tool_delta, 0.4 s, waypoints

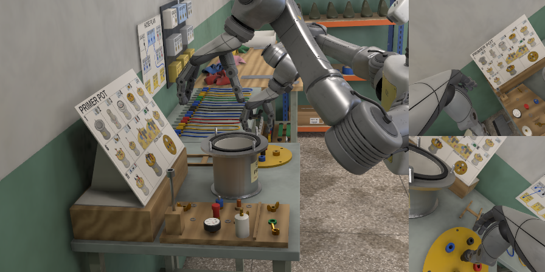R 147 579 1658, 0 100 1, -99 0 16, 45, tips 14 20 134, 26 81 136, 7 82 136, -11 43 71. L 1 299 1093, 0 100 0, 99 0 -17, 104, tips 9 10 133, 25 -112 135, 6 -113 135, -11 -113 131. Base. Camera 687, -2 34 94, 100 6 0

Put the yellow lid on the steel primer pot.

R478487534500500500501t500500500i500499500m500499500r500500500 L500500500500500500500 B500500500
